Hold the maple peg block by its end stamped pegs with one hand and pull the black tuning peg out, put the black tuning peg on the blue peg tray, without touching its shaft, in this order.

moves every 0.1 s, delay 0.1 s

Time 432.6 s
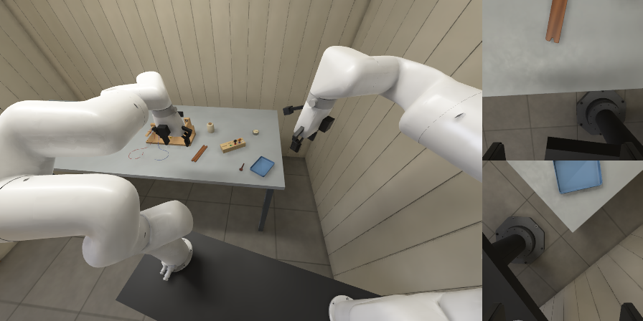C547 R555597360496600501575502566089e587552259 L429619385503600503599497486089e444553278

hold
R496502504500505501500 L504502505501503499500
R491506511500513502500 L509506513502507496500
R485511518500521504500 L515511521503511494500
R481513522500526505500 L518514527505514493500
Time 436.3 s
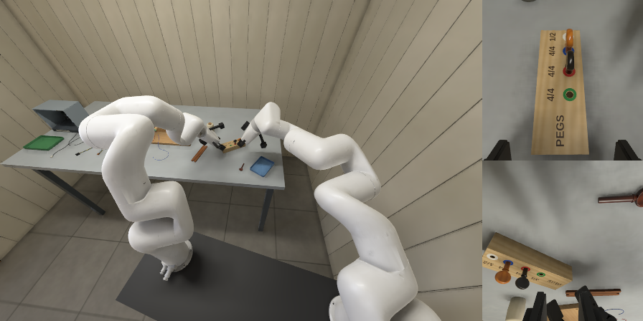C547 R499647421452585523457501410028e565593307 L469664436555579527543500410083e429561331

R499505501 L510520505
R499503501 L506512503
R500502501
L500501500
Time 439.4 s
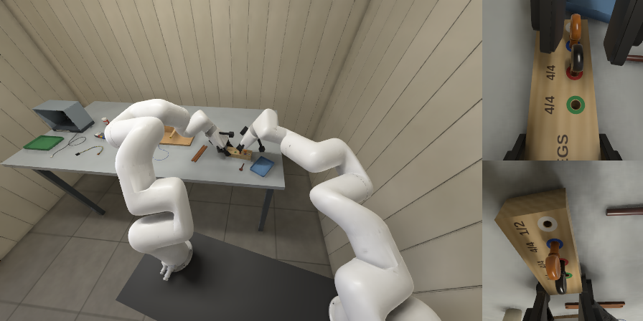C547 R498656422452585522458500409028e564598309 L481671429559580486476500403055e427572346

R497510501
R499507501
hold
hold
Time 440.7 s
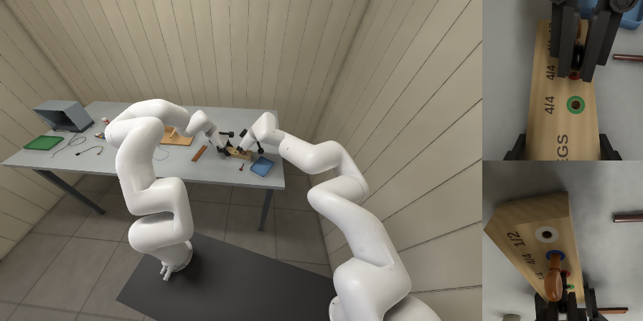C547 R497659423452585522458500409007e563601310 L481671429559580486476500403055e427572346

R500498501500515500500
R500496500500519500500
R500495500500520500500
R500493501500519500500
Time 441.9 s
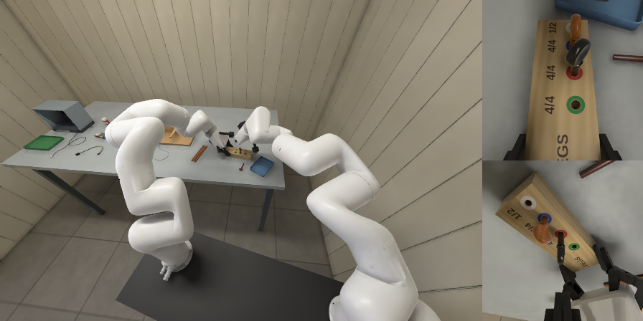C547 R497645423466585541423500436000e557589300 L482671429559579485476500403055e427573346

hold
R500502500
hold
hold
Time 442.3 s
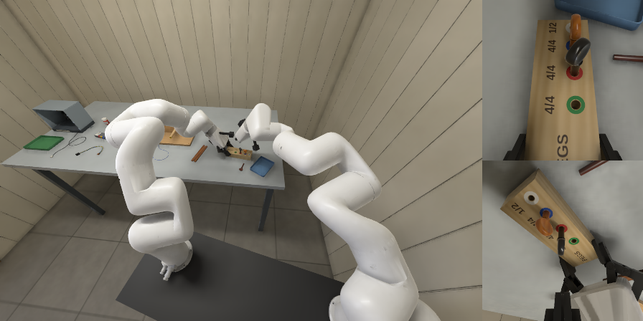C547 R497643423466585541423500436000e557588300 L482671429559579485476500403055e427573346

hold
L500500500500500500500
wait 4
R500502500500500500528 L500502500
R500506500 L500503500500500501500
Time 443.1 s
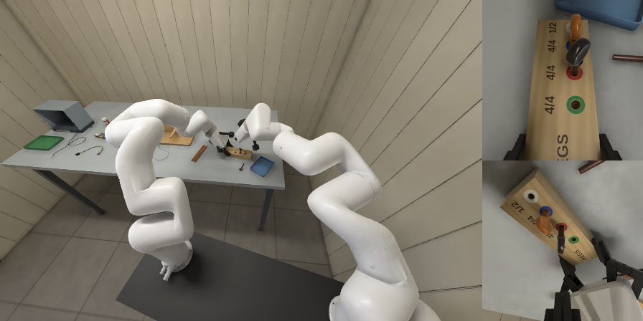C547 R497642423466585541423500436000e557588300 L482671429559579485476500403055e427572346

R501513499
R502518499
R502520499
R501520500
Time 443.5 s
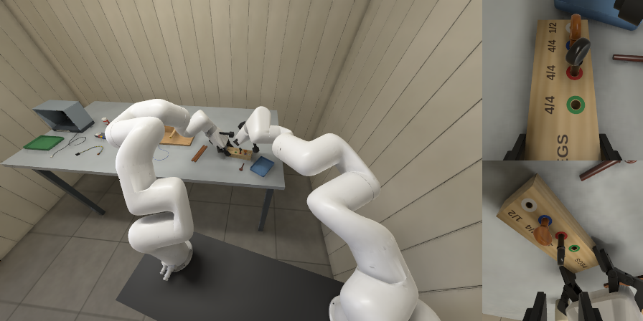C547 R497647423466585541423500436028e557588300 L482671429559580485476500403055e427573346

R501521500 L500503500
R501520500
R501515500
R500511500
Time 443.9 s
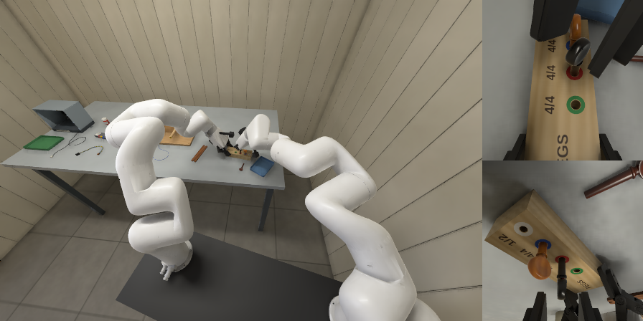C547 R498656423466585541423500436028e557590301 L482671429559580485475500403055e427573346

hold
R500502500
hold
R500500500500500500472
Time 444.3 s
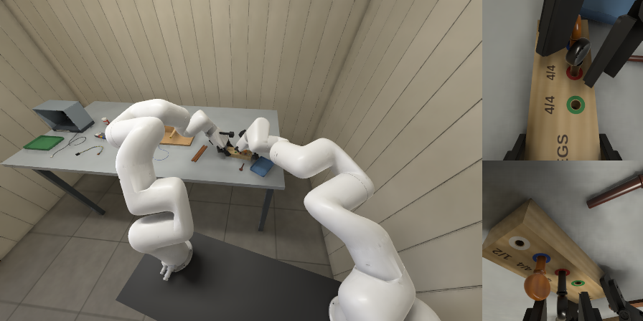C547 R498658423466585541423500436028e556591302 L482671429559580485475500403055e427573346

hold
hold
hold
hold
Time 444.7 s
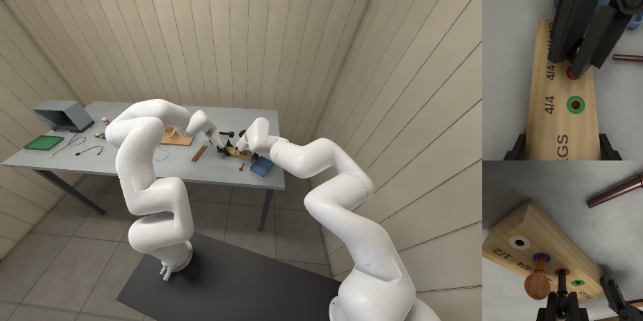C547 R498658423466585541423500436008e556591302 L482671429559580485475500403055e427573346

hold
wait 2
R500499500500493500500
R500497500500486500500
R501495500500484500500
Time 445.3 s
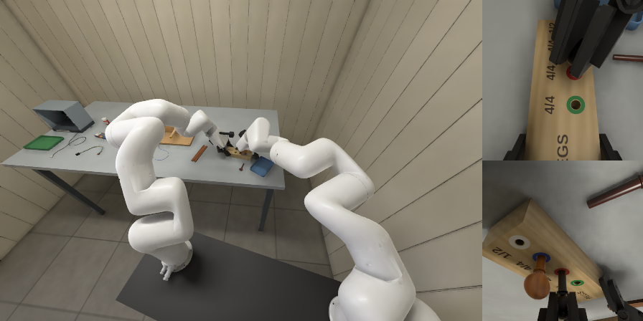C547 R498658422465585540425500434007e557591302 L482671429559580485475500403055e427573346

R500495500500483500500
R499494500499483500500
R500494500499483501500
R500491500500484501500
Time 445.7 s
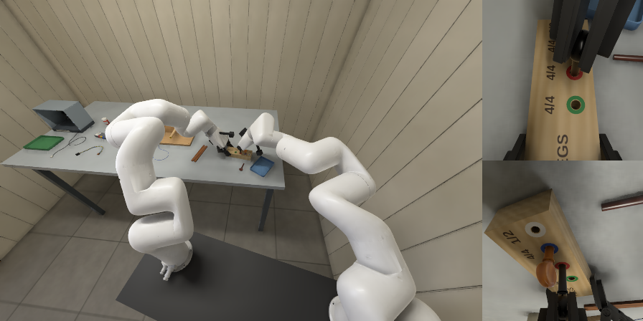C547 R498656422457585530443500417007e562594306 L482671429559580485475500403055e427573346

R500489500500486500500
R500484500500489500500
R501480500500492500500
R503477496499494500500
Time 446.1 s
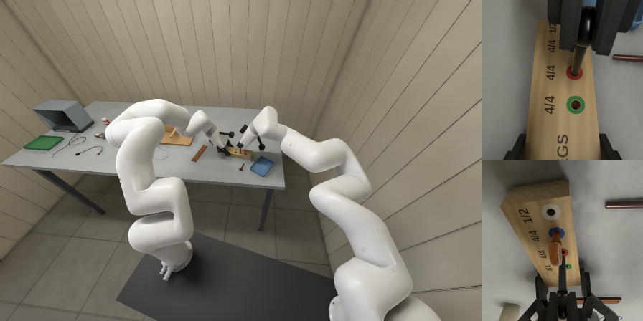C547 R498651422451585521462501408007e564600310 L482671429559580485475500403055e427573346

R503479492499495500500
R503485495
R502495498500499500500
R500503499
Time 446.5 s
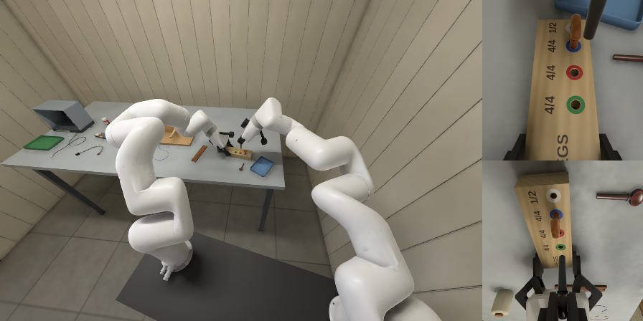C547 R499642421450585518468501405007e566598310 L482671430559580485475500403055e427573346

hold
R501498500501499500500 L499503500500499501500
R504500497504496496500 L497502503500494501500
R509500493508492493500 L494501506500488502500
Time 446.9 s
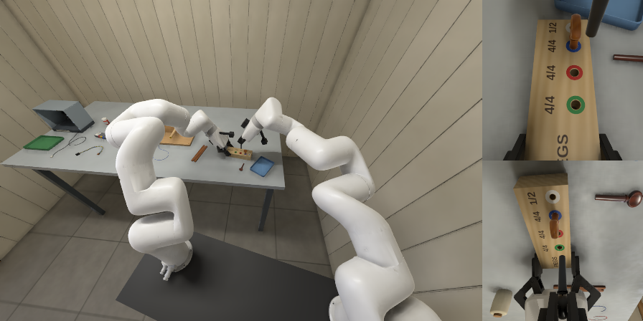C547 R499643420450585517469501405007e566598309 L482671429559580485476500403055e427573346

R512498488512488489500 L491500507500484503500
R517499487515486486500 L491501507500483503500
R517501485515485484500 L492501507500483502500
R517501485514484484500 L493501506500484502500
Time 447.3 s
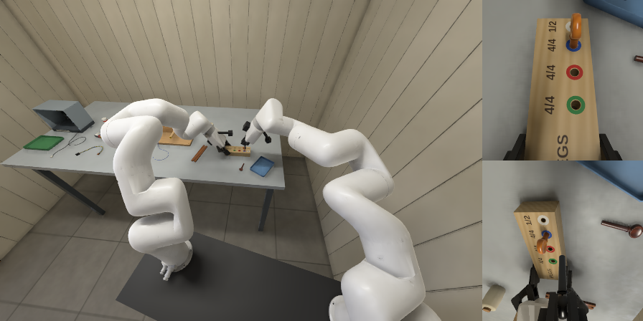C547 R504643416459588524486520403007e567584302 L479671432559581497496500400055e427570343

R518501486513484483500 L492501506501483501500
R518502486513484483500 L493501507501483501500
R517504485512484482500 L493501507501484500500
R517504486511484482500 L493501507501484499500
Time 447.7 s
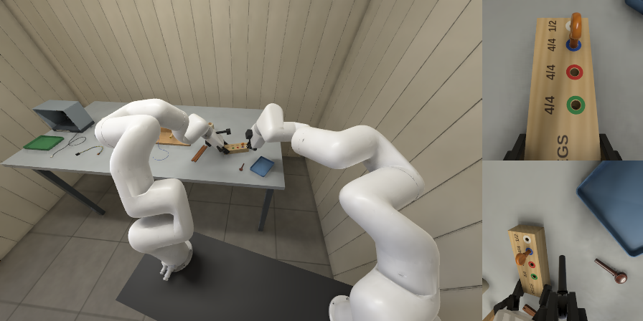C547 R512643410474590534516539409007e567573293 L476671435558581512520500402055e428567340

R517506486510484481500 L493501507501485498500
R517508486510484480500 L494501506501486497512
R515510487509484480500 L496501504501492498500
R514511488508484480500 L500501501501497499525
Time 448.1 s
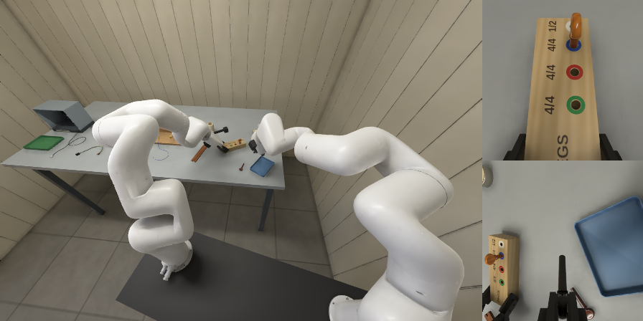C547 R519646404489589544548544424007e567567285 L473671438555580525542500409057e428565338

R514514489507484480500
R513516490507485479500 L500497499
R510518493506485478500 L495487497
R507521494505485478500 L491474494
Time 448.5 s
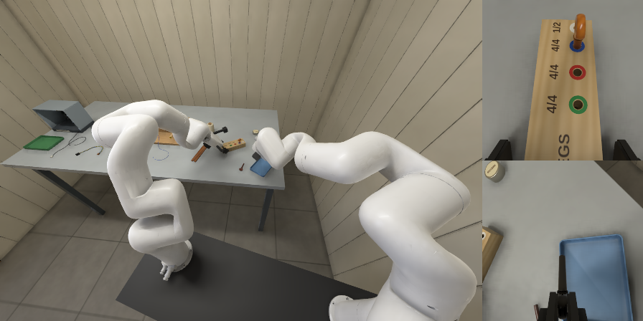C547 R525651399503585553576533443007e565564280 L472671438555579527544500410081e428565337

R506521496505487479500 L486463490
R503519498504488480500 L484459483
R501518499502491484500 L481458479
R501515500502494489500 L482460476
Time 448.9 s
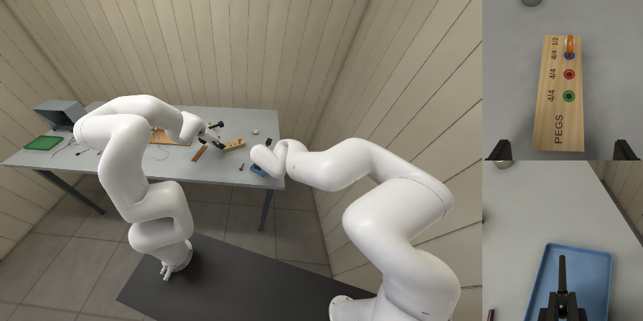C547 R528660397517577561592509462007e558567279 L467657433555579528545501410081e429558326

R501509500501497494500 L485466475
L488473479
L492485486
hold
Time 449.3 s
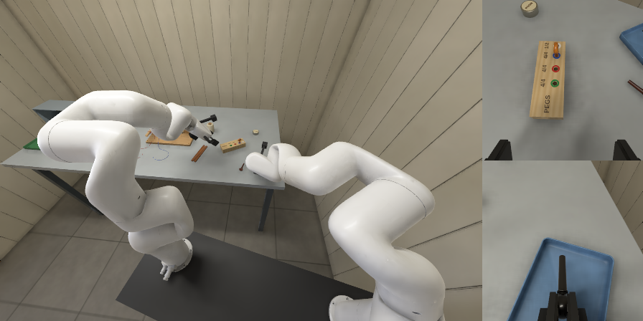C547 R528664397522574563595500468007e555570280 L461642424555579528545501411081e432552310

hold
hold
hold
hold
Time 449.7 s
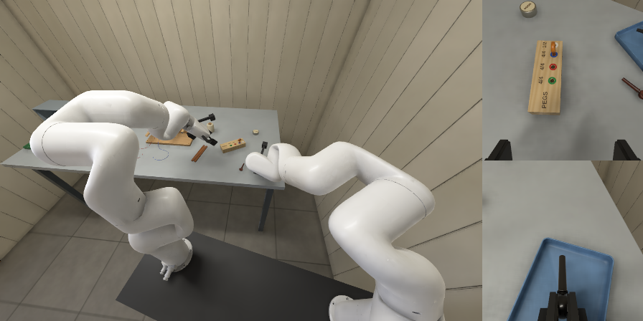C547 R528664397522574563595500468007e555570280 L460641422555579527544500410081e432552309

R501504502
R501508503
R502511503
R500509503
R501509503
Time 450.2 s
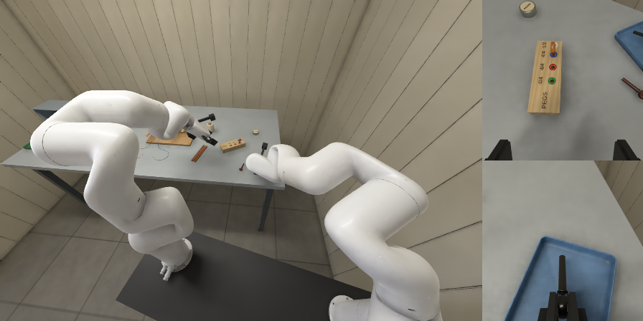C547 R528667398522575563595500468007e554571281 L460641422555579527544500410081e432552309

R501509502
hold
hold
hold
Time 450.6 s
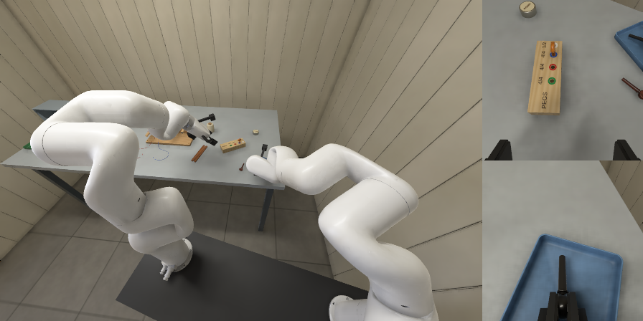C547 R528670399522574563595500468007e553573282 L460641422555579527544500410081e432552309

hold
R500501500500500500529
hold
hold
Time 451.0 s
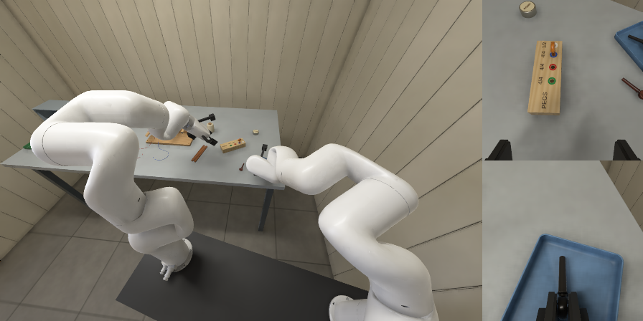C547 R528670399522574563595500468015e553573282 L460641422555579527544500410081e432552309

hold
hold
hold
R500493498
R499482495499500501500
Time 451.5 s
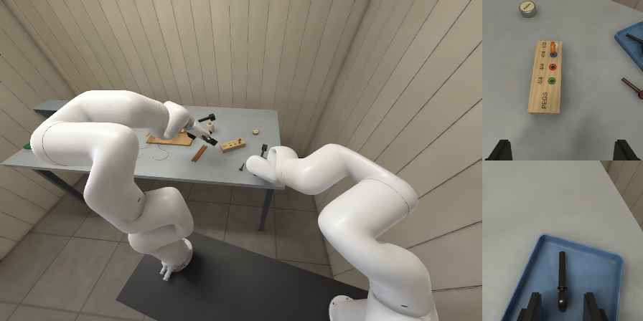C547 R529670399522574563595500468036e553573282 L460641422555579527544500410081e432552309

R496470492497500502500
R495463488494500502500
R496461485492500502500
R496462485492500502500
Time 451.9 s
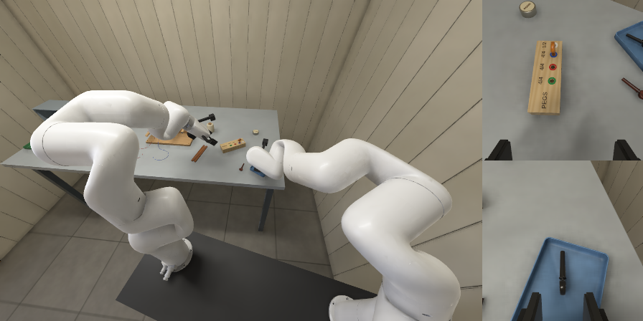C547 R527657395520578559595500468036e559567278 L460641422555579527544500410081e432552309

R496468487492500502500
R495473489494500502500
R497482492496500502500
R498492495
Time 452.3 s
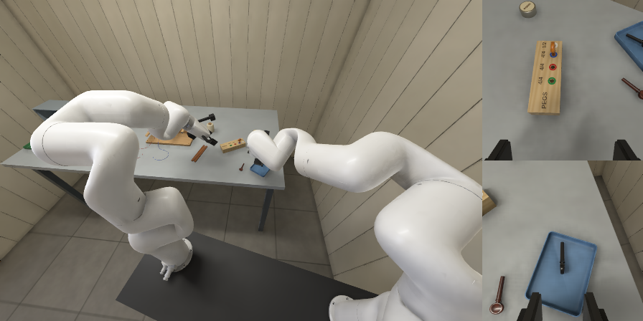C547 R525644390517584551595500468036e566561274 L460641422555579527544500410081e432552309

hold
hold
hold
hold
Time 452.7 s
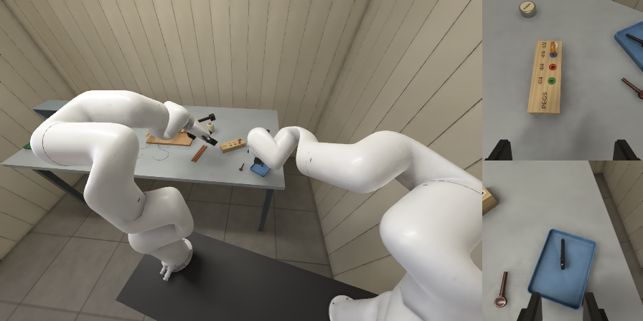C547 R525643389516585551595501468036e567560273 L460641422555579527544500410081e432552309

hold
hold
hold
hold
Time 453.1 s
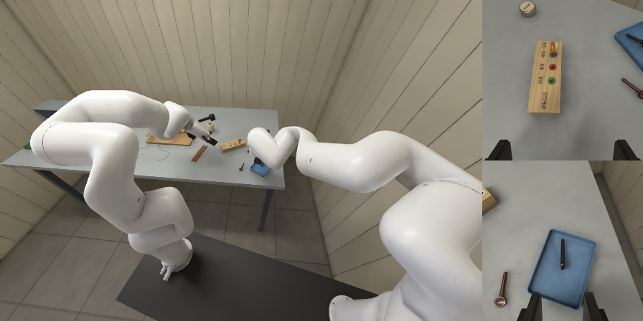C547 R525643389516585551595500468036e567560273 L460641422555579527544500410081e432552309

done
